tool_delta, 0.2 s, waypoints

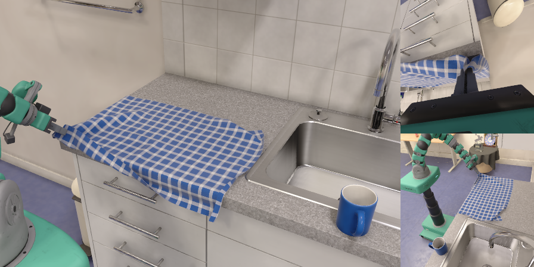R -433 664 1131, 49 71 51, -77 7 64, 3. Camera 713, 0 51 86, 100 1 0

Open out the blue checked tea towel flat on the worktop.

R516506499502492499499
